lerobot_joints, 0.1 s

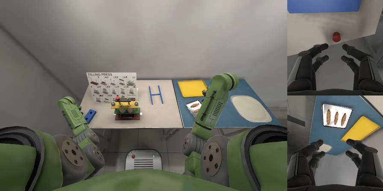R joints 27 -29 80 77 29 -128 -18, 443 -456 1140, 25 -43 -87, 87 50 0, 59, tips 19 -38 146, 18 37 146, -18 38 146, -18 -37 146. L joints 42 5 29 61 144 86 92, 454 597 896, 16 39 -91, -93 37 0, 35, tips 18 26 146, 18 -26 147, -18 -26 146, -18 26 146. Torso joints 834. Base. Camera 104 1 1669, 56 0 -83, -1 -100 0
{"right_j1.pos": 26.7, "right_j2.pos": -28.8, "right_j3.pos": 80.0, "right_j4.pos": 77.3, "right_j5.pos": 29.4, "right_j6.pos": -128.0, "right_j7.pos": -18.3, "right_grip.pos": 47, "right_thumb_x.pos": 18.5, "right_thumb_y.pos": -38.0, "right_thumb_z.pos": 146.2, "right_index_x.pos": 18.4, "right_index_y.pos": 37.2, "right_index_z.pos": 146.1, "right_middle_x.pos": -18.4, "right_middle_y.pos": 38.0, "right_middle_z.pos": 146.4, "right_ring_x.pos": -18.4, "right_ring_y.pos": -37.3, "right_ring_z.pos": 146.1, "left_j1.pos": 42.0, "left_j2.pos": 5.4, "left_j3.pos": 28.9, "left_j4.pos": 60.6, "left_j5.pos": 143.8, "left_j6.pos": 85.8, "left_j7.pos": 92.4, "left_grip.pos": 28, "left_thumb_x.pos": 18.3, "left_thumb_y.pos": 25.8, "left_thumb_z.pos": 146.3, "left_index_x.pos": 18.4, "left_index_y.pos": -25.7, "left_index_z.pos": 146.8, "left_middle_x.pos": -18.4, "left_middle_y.pos": -25.5, "left_middle_z.pos": 146.3, "left_ring_x.pos": -18.4, "left_ring_y.pos": 25.6, "left_ring_z.pos": 146.4, "t1.pos": 834.0, "forward.pos": 0.0, "left.pos": 0.0, "turn_left.pos": 0.0}

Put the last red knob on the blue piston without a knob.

{"right_j1.pos": 26.7, "right_j2.pos": -28.8, "right_j3.pos": 80.0, "right_j4.pos": 77.3, "right_j5.pos": 29.3, "right_j6.pos": -128.0, "right_j7.pos": -18.3, "right_grip.pos": 47, "right_thumb_x.pos": 18.5, "right_thumb_y.pos": -37.6, "right_thumb_z.pos": 146.2, "right_index_x.pos": 18.4, "right_index_y.pos": 37.6, "right_index_z.pos": 146.1, "right_middle_x.pos": -18.4, "right_middle_y.pos": 37.4, "right_middle_z.pos": 146.4, "right_ring_x.pos": -18.4, "right_ring_y.pos": -37.6, "right_ring_z.pos": 146.2, "left_j1.pos": 42.0, "left_j2.pos": 5.5, "left_j3.pos": 28.3, "left_j4.pos": 60.4, "left_j5.pos": 144.0, "left_j6.pos": 84.7, "left_j7.pos": 93.2, "left_grip.pos": 29, "left_thumb_x.pos": 18.3, "left_thumb_y.pos": 26.0, "left_thumb_z.pos": 146.1, "left_index_x.pos": 18.4, "left_index_y.pos": -26.0, "left_index_z.pos": 146.9, "left_middle_x.pos": -18.4, "left_middle_y.pos": -24.9, "left_middle_z.pos": 146.8, "left_ring_x.pos": -18.4, "left_ring_y.pos": 25.7, "left_ring_z.pos": 146.3, "t1.pos": 834.0, "forward.pos": -0.1, "left.pos": 0.0, "turn_left.pos": 0.0}
